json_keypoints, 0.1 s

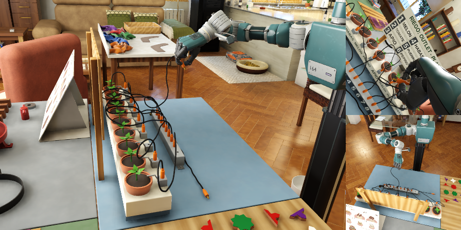R 582 -203 1102, 33 -19 -92, 91 33 26, 0, tips 18 35 106, 20 56 108, 7 45 62, -10 43 56, -22 42 51. Base. Camera 998 841 1414, -32 -85 -42, -94 33 5
{"arm": {"points": [542.5, -180.7, 1213.2, 573.0, -206.5, 1099.6, 591.6, -199.8, 1104.9], "thumb": [18.1, 35.0, 106.0], "index": [19.7, 56.0, 107.6], "middle": [6.7, 44.9, 62.4], "ring": [-10.1, 43.3, 55.5], "little": [-22.1, 42.1, 50.7]}, "base": [0.0, 0.0, 0.000]}

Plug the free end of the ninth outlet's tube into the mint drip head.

{"arm": {"points": [556.9, -219.6, 1221.6, 595.1, -256.8, 1113.6, 612.7, -248.7, 1118.9], "thumb": [19.1, 45.0, 101.0], "index": [20.7, 47.0, 102.6], "middle": [6.7, 45.0, 62.3], "ring": [-10.3, 43.1, 55.4], "little": [-21.6, 41.8, 51.1]}}
